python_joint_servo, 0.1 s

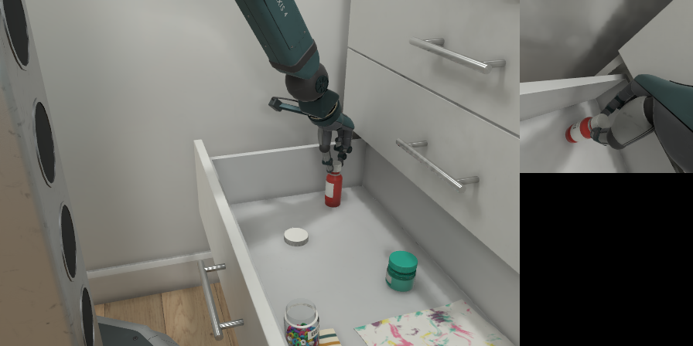R joints 63 101 45 -2 -5, 376 -593 100, -4 -2 -100, 51 -86 0, 11, tips 15 28 124, 15 64 125, 7 45 63. Torso joints 496. Camera -465 -206 554, 86 -23 -46, -26 -97 -1
arm.servo_j([1.100, 1.757, 0.780, -0.042, -0.082])
arm.gripper.move(0.011)
arm.move_thumb(0.015, 0.028, 0.124)
arm.move_index(0.015, 0.064, 0.125)
arm.move_middle(0.007, 0.045, 0.063)
torso.move(0.496)

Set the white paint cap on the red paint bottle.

arm.servo_j([1.100, 1.758, 0.779, -0.043, -0.082])
arm.move_thumb(0.015, 0.027, 0.124)
arm.move_index(0.015, 0.065, 0.125)
